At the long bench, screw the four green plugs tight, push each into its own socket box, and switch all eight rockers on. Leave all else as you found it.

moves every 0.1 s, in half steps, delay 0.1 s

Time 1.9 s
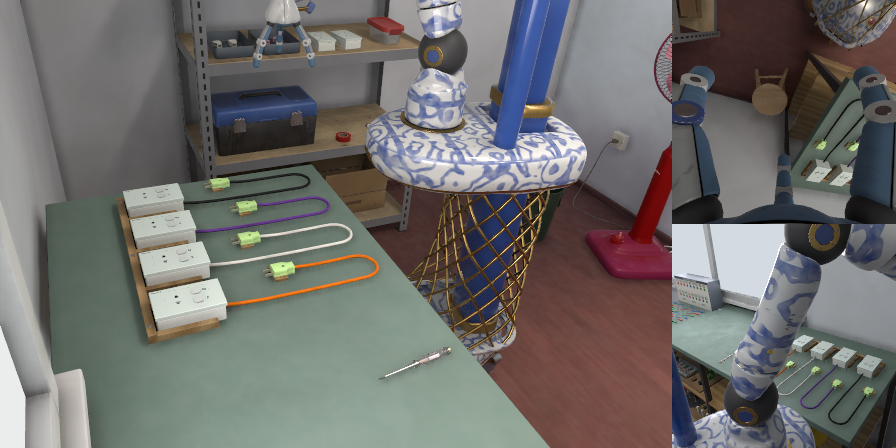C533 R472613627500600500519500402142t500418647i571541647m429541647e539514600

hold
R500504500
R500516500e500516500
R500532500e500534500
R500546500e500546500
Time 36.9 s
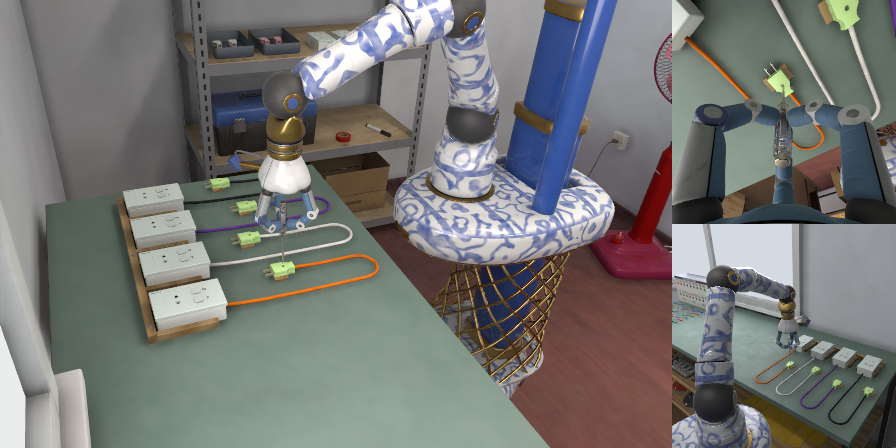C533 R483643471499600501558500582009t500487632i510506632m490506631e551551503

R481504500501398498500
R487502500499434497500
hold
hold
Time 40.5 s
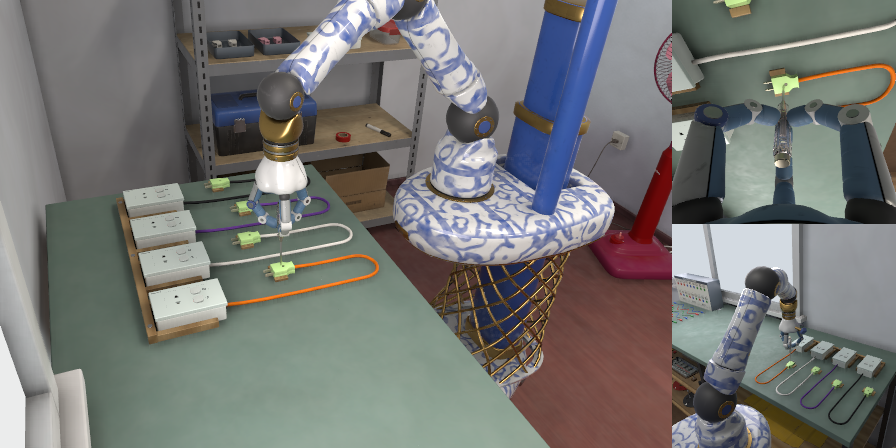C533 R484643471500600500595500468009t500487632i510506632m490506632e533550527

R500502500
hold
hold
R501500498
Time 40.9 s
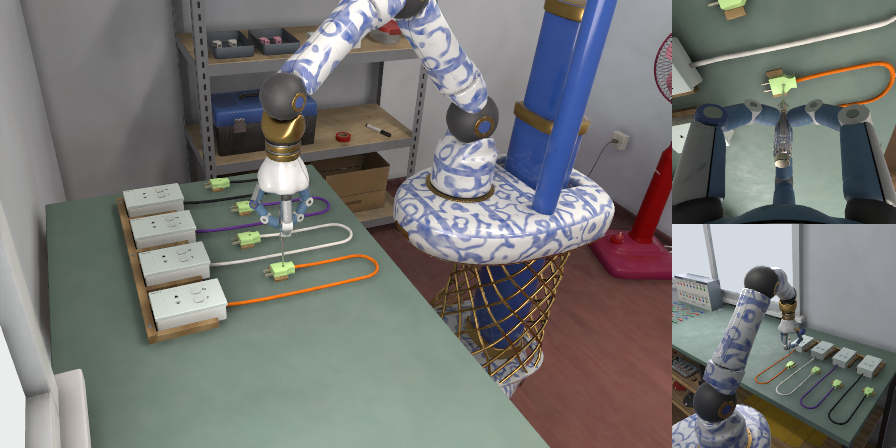C533 R484644470500600500594500467009t500487632i510506632m490506632e533550527

R501502498
R500506500
R499508502
R502506501
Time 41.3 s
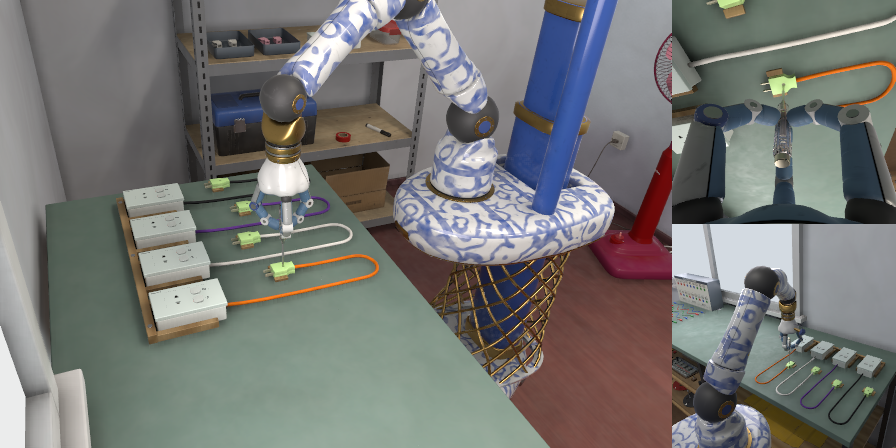C533 R484645470500600500594500467009t500487632i510506632m490506632e533551527

hold
R500506500
hold
R499506502500506500500
R500504500500542500500
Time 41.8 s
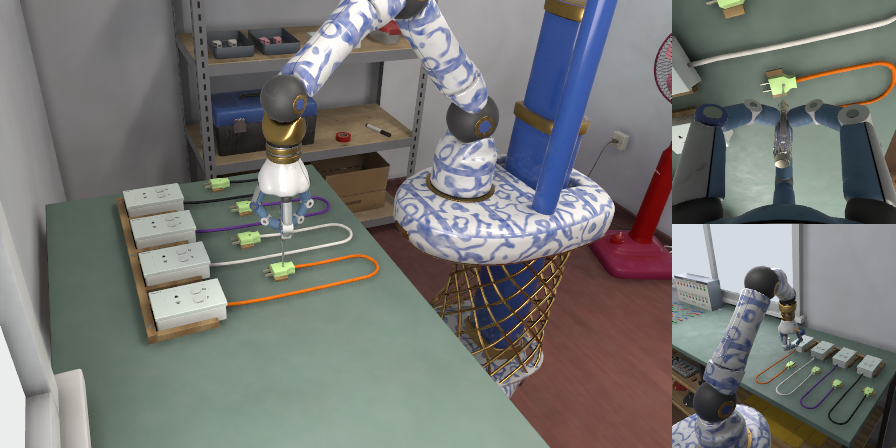C533 R484645470500600500594500466009t500487632i510506632m490506632e533551527

R500504500500578500500
R500504500500588500500
R500504500500582500500
R500504500500576500500
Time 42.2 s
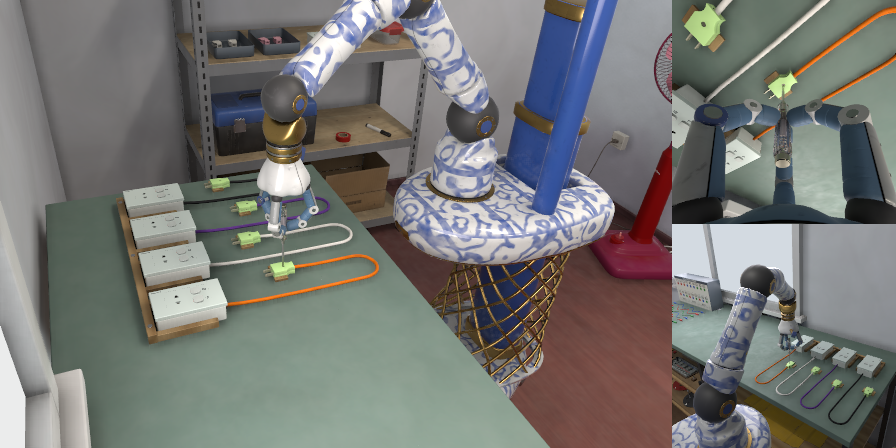C533 R484645470500600500567500426009t500487632i510506632m490506632e535550525

R500504500500574500500
R500504500500574500500
R500506500500574500500
R500506500500574500500
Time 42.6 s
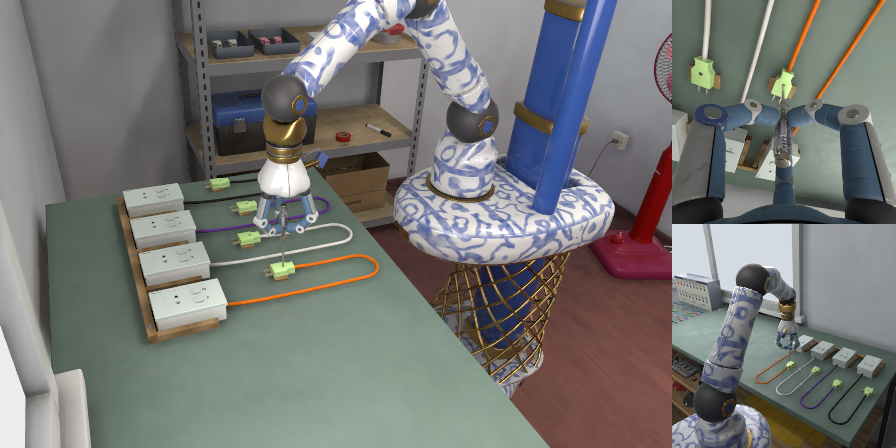C533 R484645470499600500514500401009t500487632i510506632m490506632e538549522

R500504500500570500500
R500504500500546500500
hold
hold
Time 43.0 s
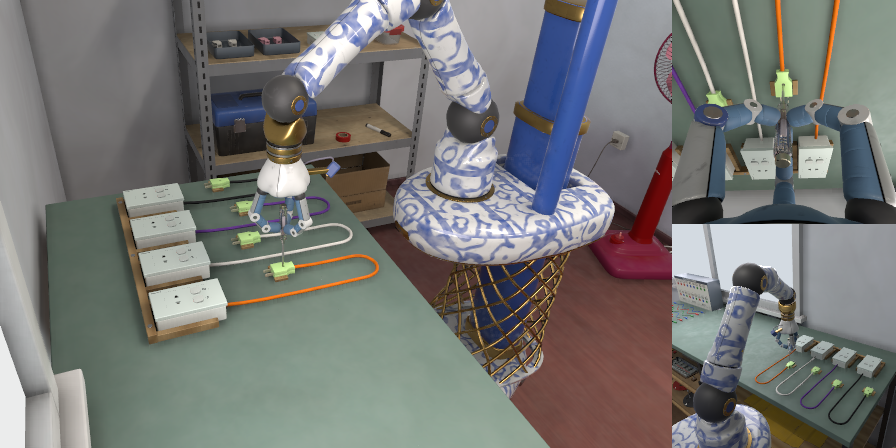C533 R484645470499600500480500402009t500487632i510506632m490506632e539549520

hold
R500506500501530498500
R500504500501560498500
R500504500500576500500
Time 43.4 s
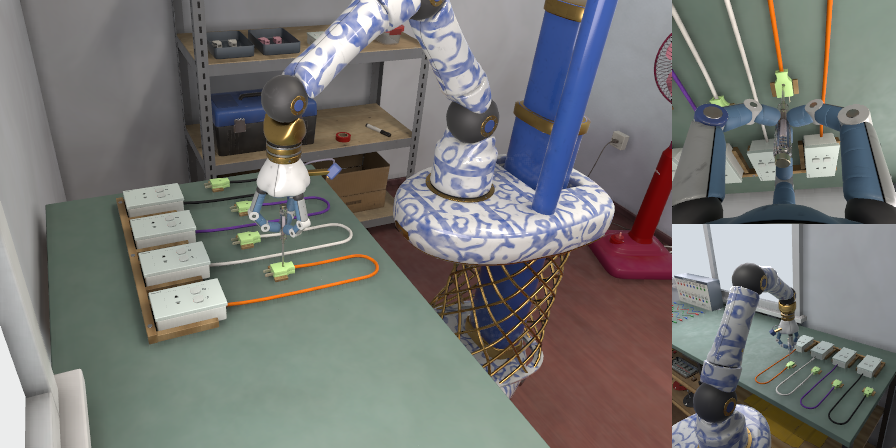C533 R484645470500600500461500408009t500487632i510506632m490506632e539549519

R500504500500576500500
R500504500500576500500
R500504500500570500500
R502504501500546500500
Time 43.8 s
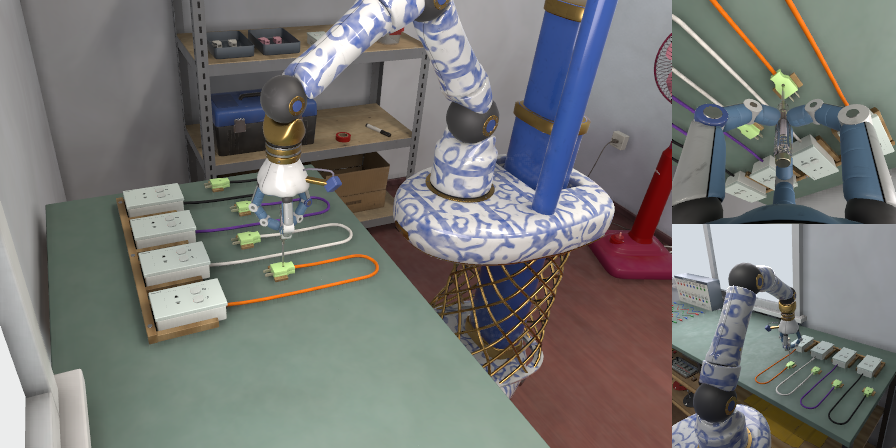C533 R484645470499600500420500440009t500487632i511506632m490507632e541549516

hold
R500504500500504500500t500516488m517487483
hold
R500504500500504500500
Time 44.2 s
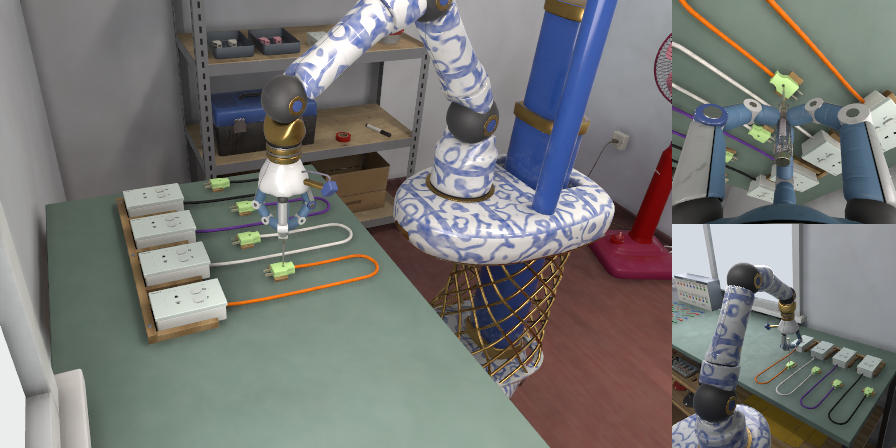C533 R484645470499600500415500447009t500487632i511505632m491507631e542549516

R500504500500526500500
R500504500500548500500
R500504500500562500500
R500504500500560500500
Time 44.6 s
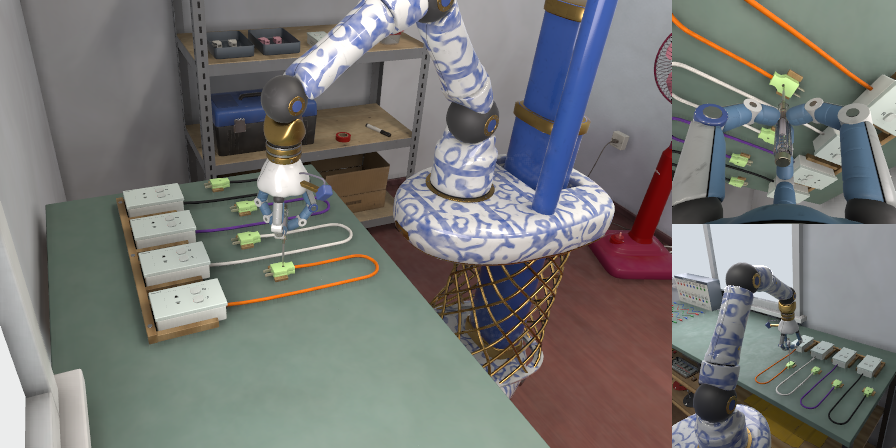C533 R484645470500600500404500473009t500487632i511505632m491507631e543549515

R499504502500538500500m516486484
R500504500500516500500
hold
hold
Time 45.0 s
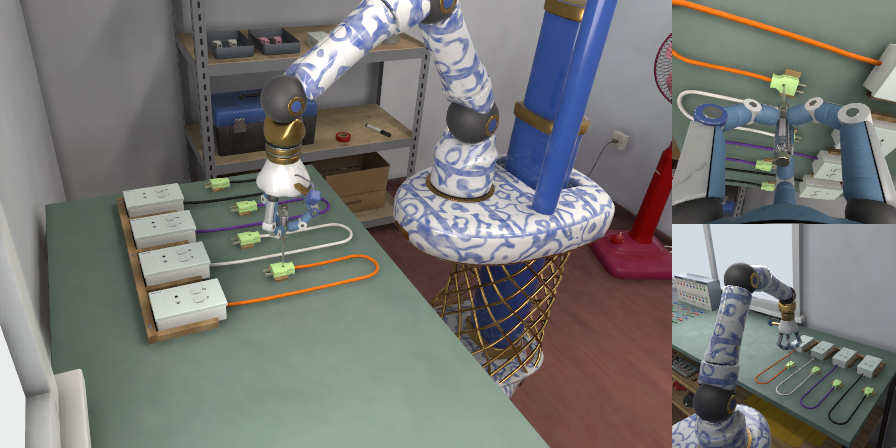C533 R484645470500600500401500490009t500487632i511505632m491507631e543549514

R499504502500500500500i479488480m515485484
hold
hold
R500506500500518500500
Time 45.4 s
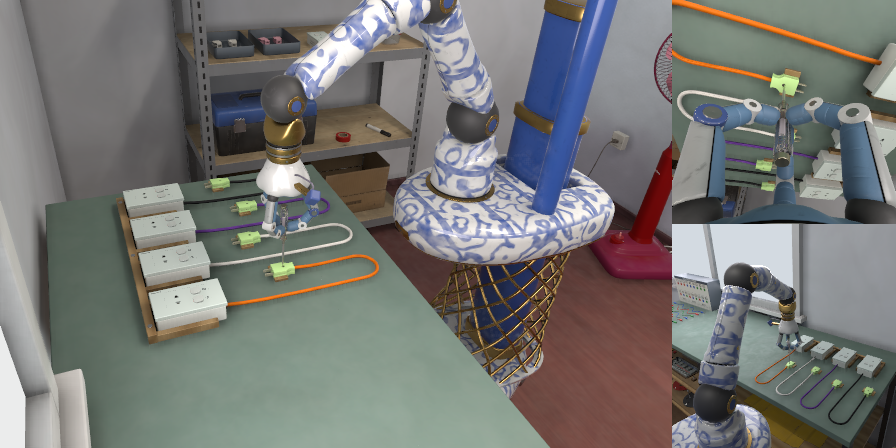C533 R484645470499600500401499489009t500487632i511505632m491507631e543549514

R500508500500544500500
R500510500500560500500
R500510500500562500500
R500508500500546500500
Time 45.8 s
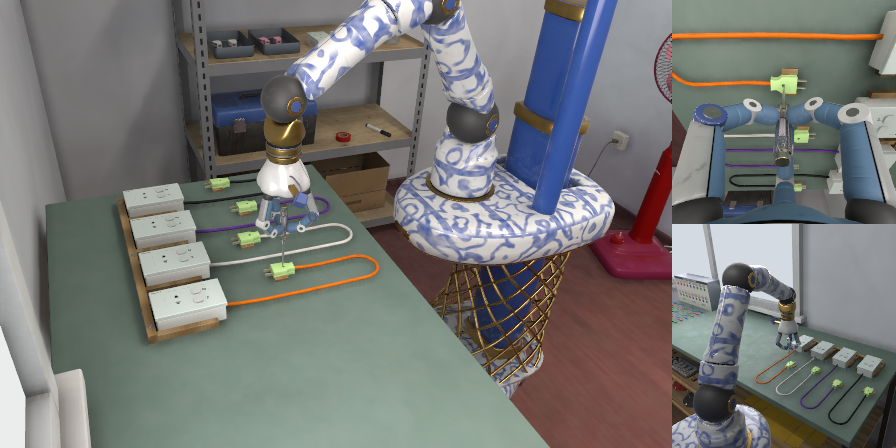C533 R484645470499600500403499525009t500487632i512504632m491507631e544549512

Rt501516488i479489480m514484484
hold
hold
hold
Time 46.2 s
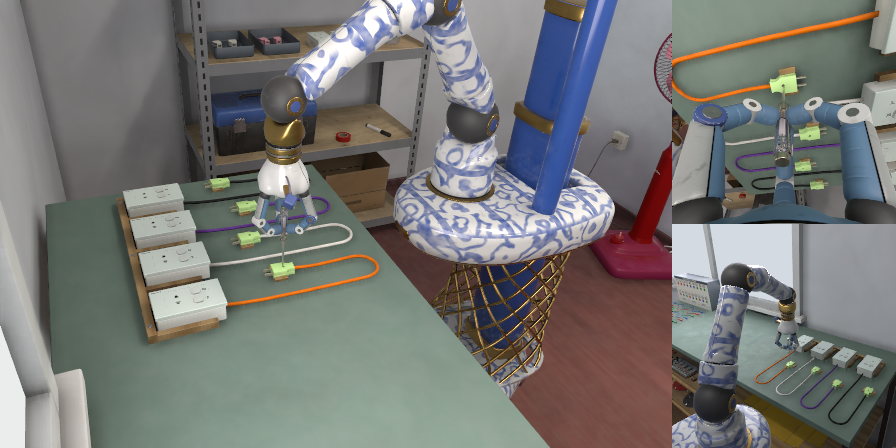C533 R484645470499600500406499534009t500486632i511504632m491507631e545549512

hold
hold
hold
Rt501516488i479490480m514484484
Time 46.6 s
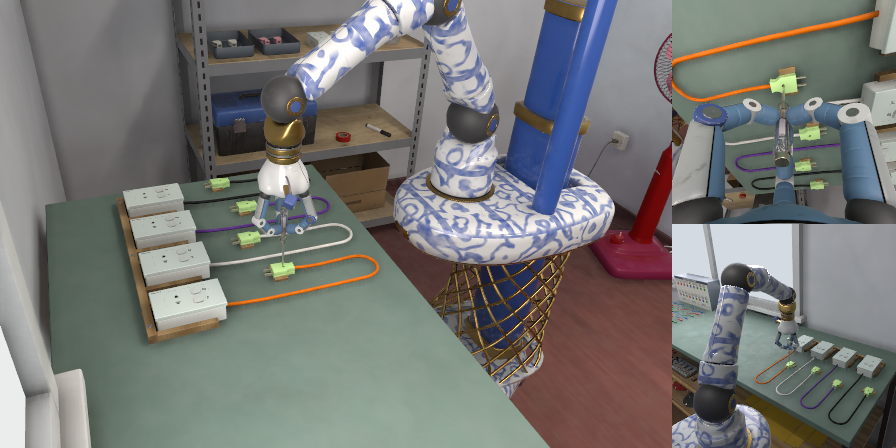C533 R484645470499600500406499534009t500486632i511504632m491507631e545549512

R500508500500502500500t501517487i478490479m515483483
R500508500500522500500t501525478i471486466m524480470
R500508500500546500500t501527475i469485461m526479465
R500508500501544498500t501527475i469485460
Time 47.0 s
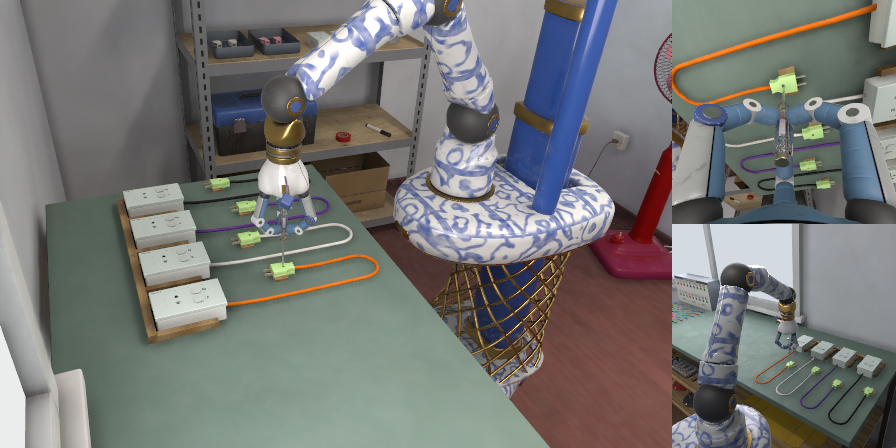C533 R484645470499600500412499547009t500487632i511505631m491507631e545549511

Rt501526475m526478465
Rt501526475
R500508500502502501500
hold
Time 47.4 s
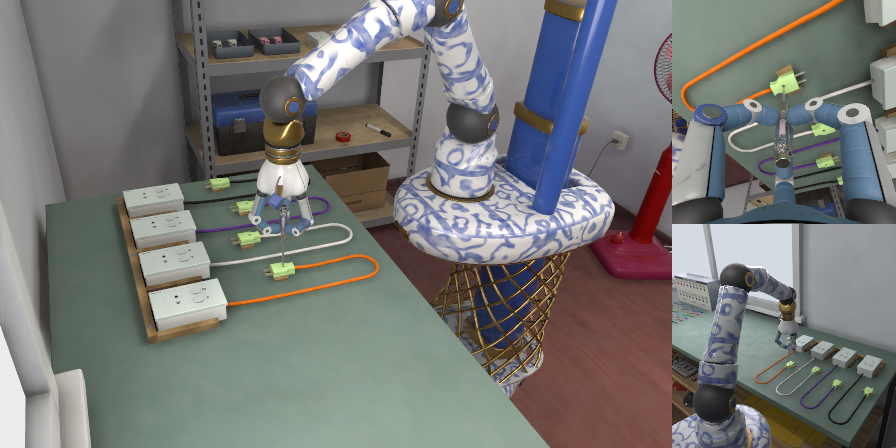C533 R484645470500600500417500556009t500487632i511505631m490506631e545550511

hold
R500496500
R500488500500492500500t501524479i471485466m525480470
R496486499500454500500t501521481i473486470m523481473
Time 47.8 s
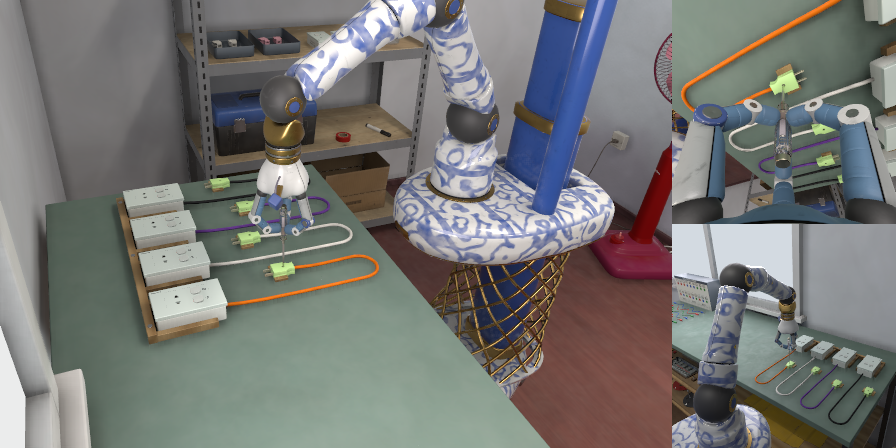C533 R483644470500600501416499554009t500487632i509506631m488504632e546549511

R493490495500414500500t501520483i476486474m523484476
R489498494501392498500t501519484i477487475m522485477
R491502495501396498500t501518485i478487477m521486479
R494504498498434499500t501518486i479487478m520486480
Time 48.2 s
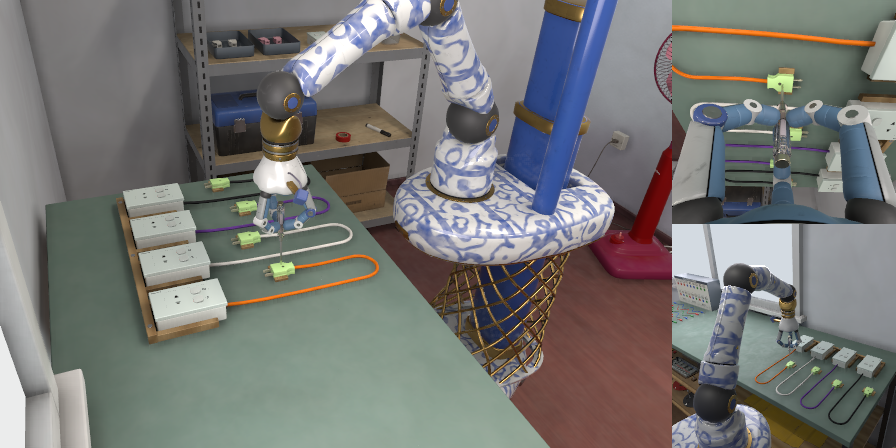C533 R482643469500600501401500490009t500487632i509506632m488504632e542550513

R498502499498472499500t501517486i480488479m520487481
Rt501517486
hold
R502500501500498500500t501517487i481488480m519488482
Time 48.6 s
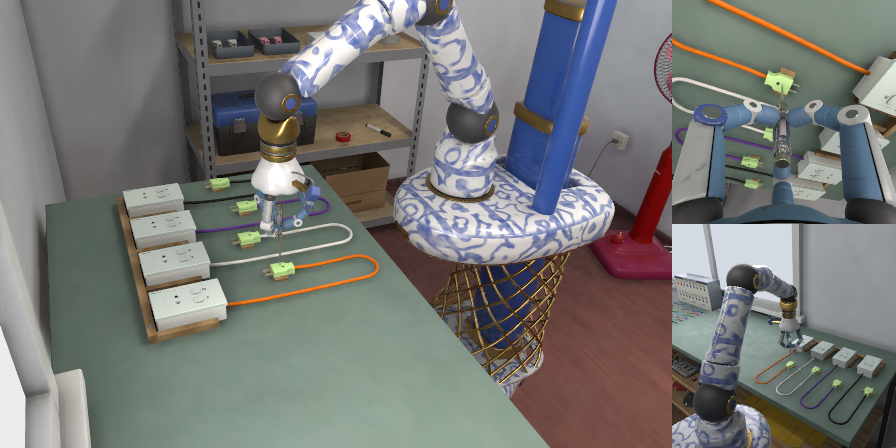C533 R482643469500600500403500477009t500487632i509506632m488504632e542550514

R507500505499484502500t501517487i481488481
R513500507499470504500t501517487
R511500506497476503500t501516487
R505502504
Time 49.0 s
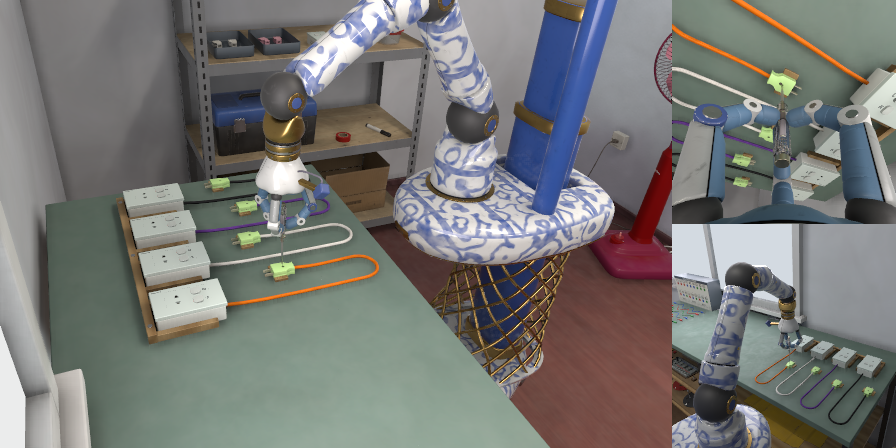C533 R483643470498600499407498463009t500487632i509506632m488504632e543548516

R500502500500498500500
hold
Rm519489482
hold
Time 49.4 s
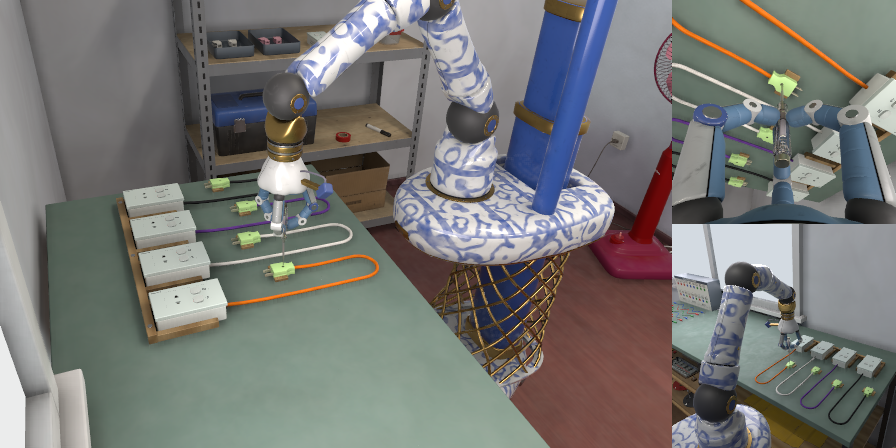C533 R483644470498600499407498463009t500487632i509506632m488504632e543548516

hold
R499502502
Rt501516487i482487481m520490482
R501506503
R502506501
R500504500
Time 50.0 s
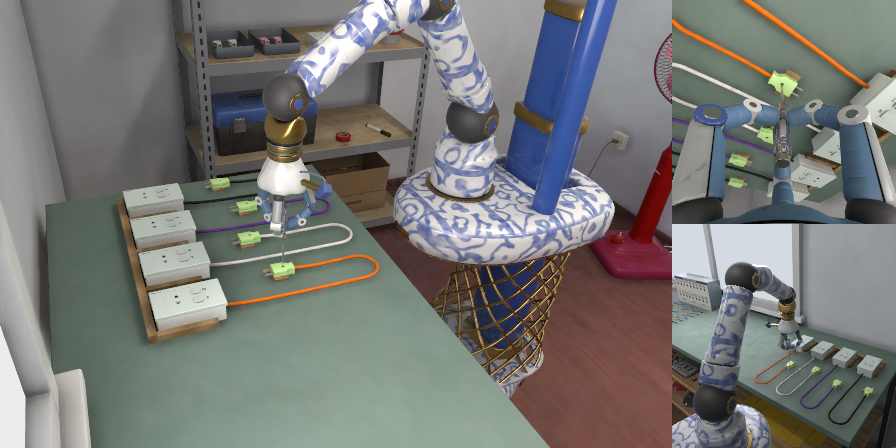C533 R483645470498600499407498463009t500487632i510506632m488504632e543548516

hold
R500504500
hold
R500502500500504500500t501519485i478485477m523489478
R500502500500526500500t501525477i472482464m530485465
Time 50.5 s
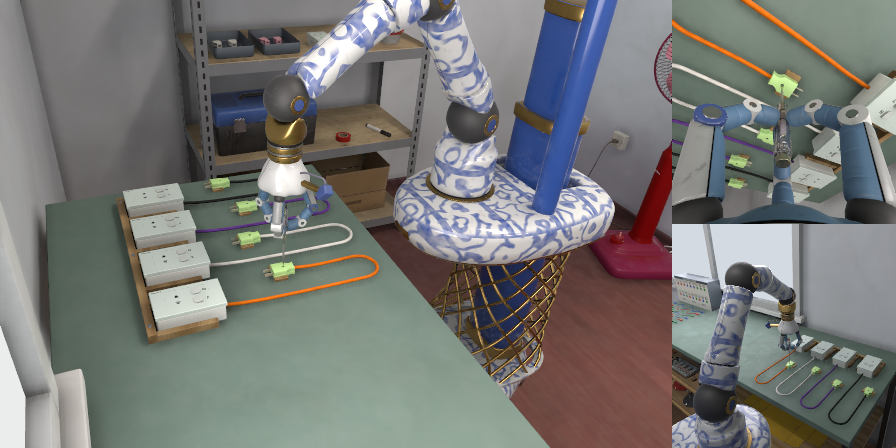C533 R483645470498600499407498463009t500487632i510506632m488504632e543548516

R500502500500548500500t501526475i471482462m531485463
R500502500500560500500i471481461m531485462
R500502500500560500500
R500502500500538500500
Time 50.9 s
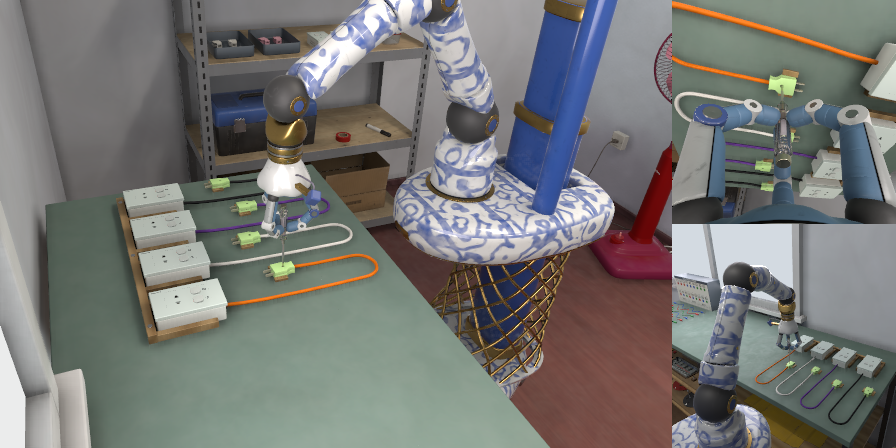C533 R483645470498600499400498501009t500487632i510506632m488504632e544549514

R499502502500514500500
hold
hold
R500494500t501525477i472481464m531486465
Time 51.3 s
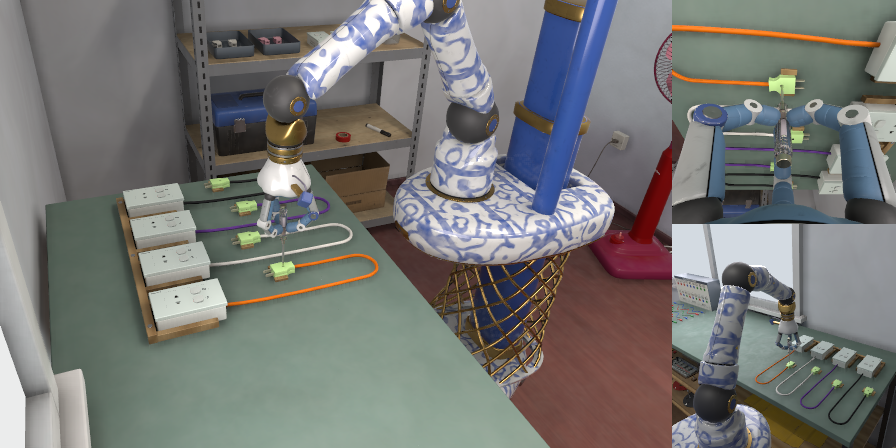C533 R483645470498600499400498507009t500487632i510506632m488504632e545549514

R500486500500494500500t500522480i475482469m528487470
R499482504500454500500t500520482i476483473m526488473
R495482509500410500500t500519484i478484475m525489476
R489486513500386500500t500518485i479485477m524490478
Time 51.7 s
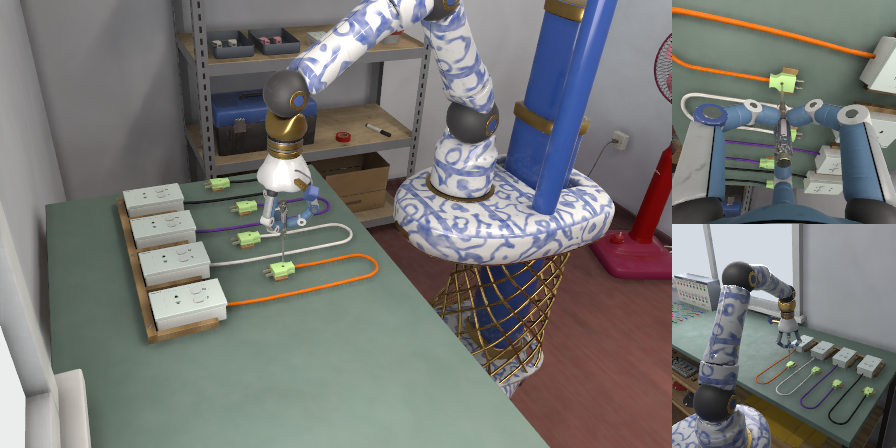C533 R483642471498600499403498475009t500487632i510506632m489504632e544548516

R485490518501384498500t500518486i480485478m523491479
R481494523501384498500t500517486i480485479
R477496530500384500500m522491480
R474498533500382500500t500517487i480487480m520490481
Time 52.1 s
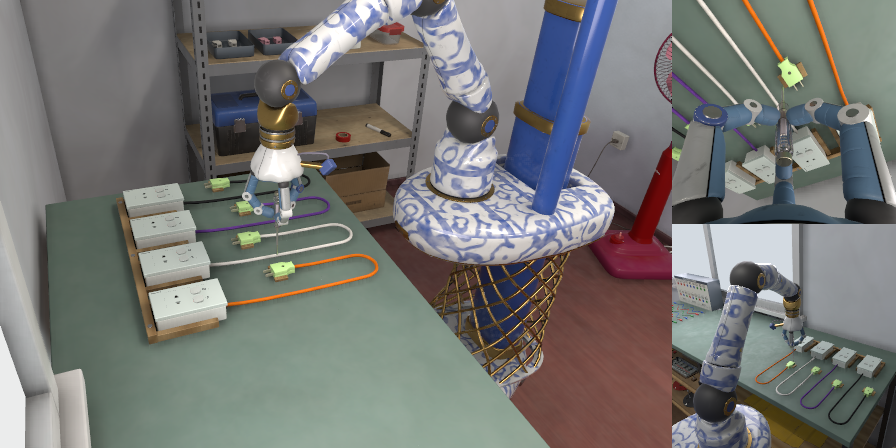C533 R479640475499600498454498411009t500487632i511505632m491506632e540548522

R471498534501382498500
R468498536501382498500t500516487
R468498537500382500500m519490482
R468500537500382500500
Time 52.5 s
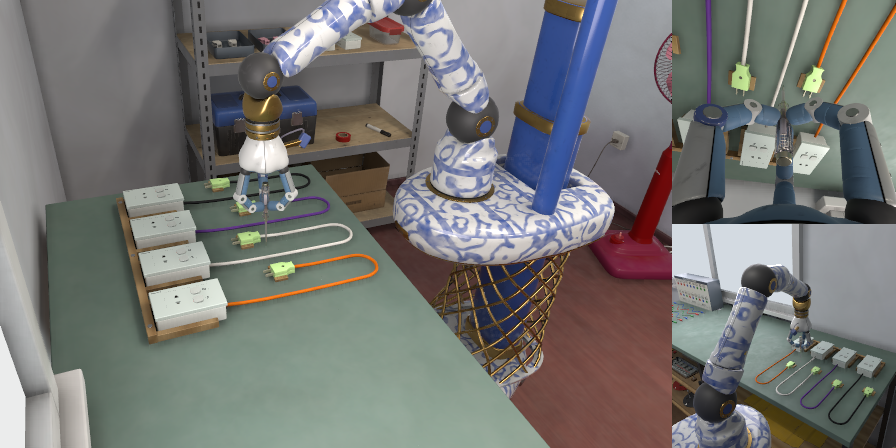C533 R473640483502600498537498407009t500487632i511505632m491506632e534550529

R468502536500384500500
R471504534500380500500e477512524
R472502531500380500500
R476504526500382500500
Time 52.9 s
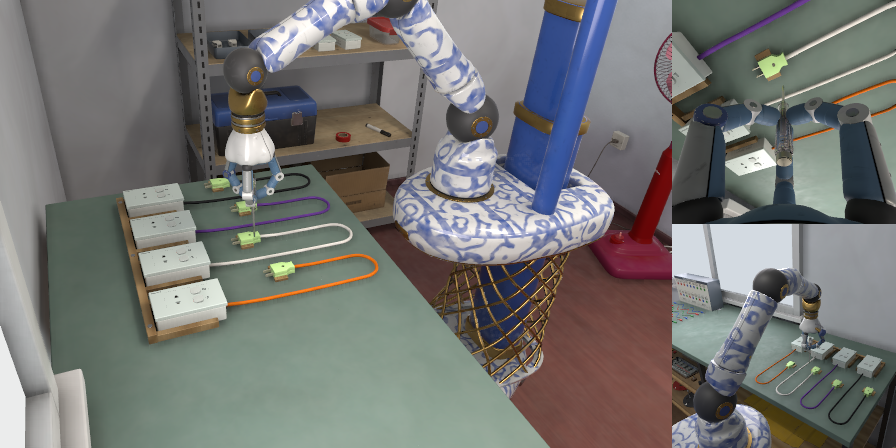C533 R467640489503600500590497457009t500487632i511505632m491506632e529552533

R480506521500384500500
R487508512500400500500
R493508508500416500500
R496510505500426500500e483512526
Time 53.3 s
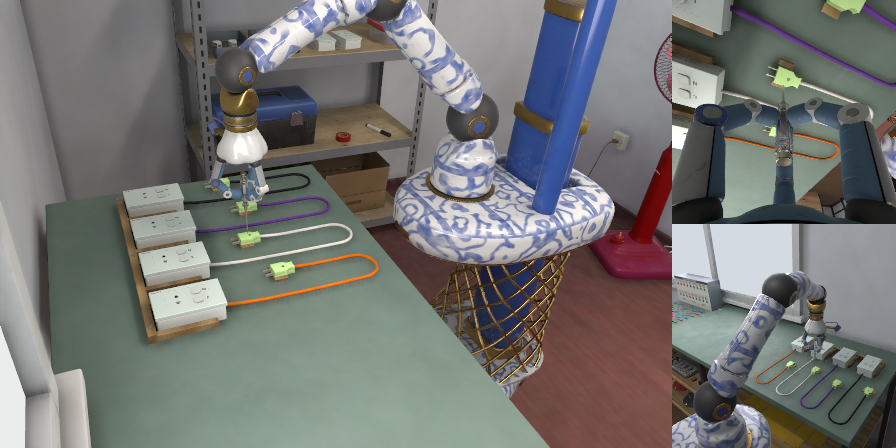C533 R464642493502600502592497538009t500487632i511505632m491506632e524555538

R497506503499452502500t501516488i479489480m518489482e484512526
hold
R500500500500496500500
hold
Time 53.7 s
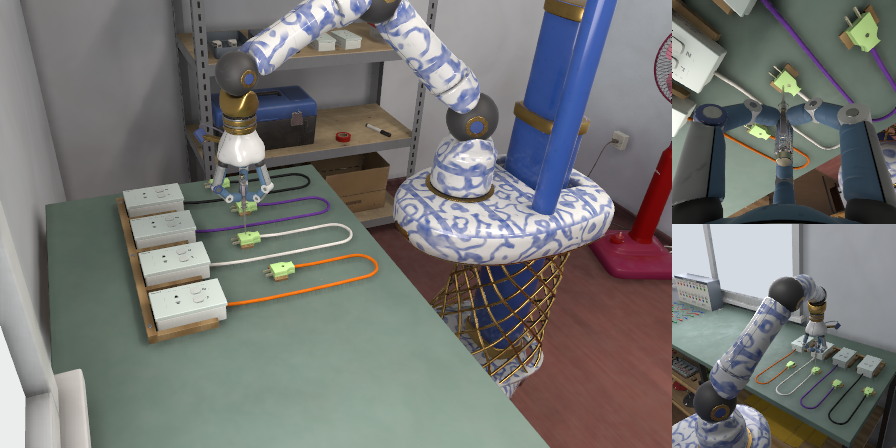C533 R463643493501600502582498558009t500487632i511505632m490506632e522557542

hold
R507500509499502502500
R514502515499502504500e512486521
R512504513e507492524
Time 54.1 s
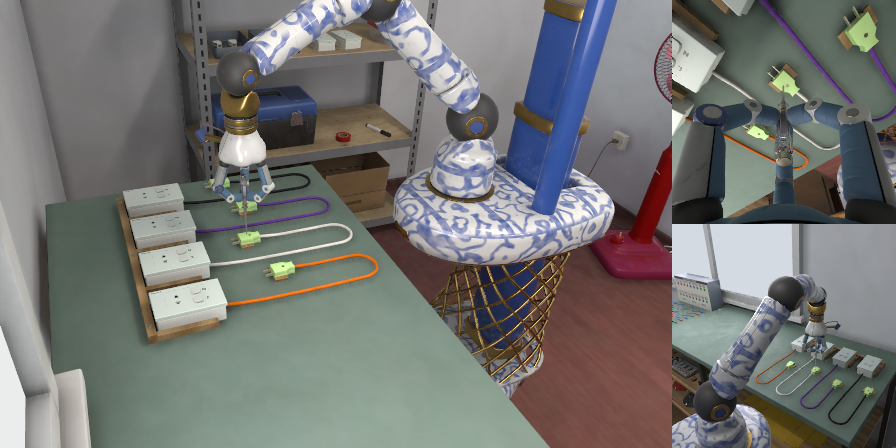C533 R464643495500600502582499557009t500487632i511505632m490506632e523555544

Re499502515
hold
R500500500
hold
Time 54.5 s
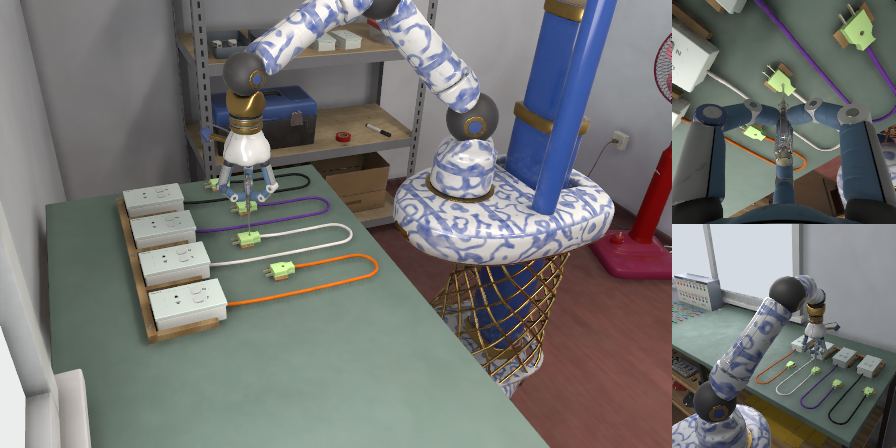C533 R465644496500600502582499557009t500487632i511505632m490506632e523556545

hold
R500500500
R500502500
R500506500
R500510500
Rt501516488i478490480m518488482
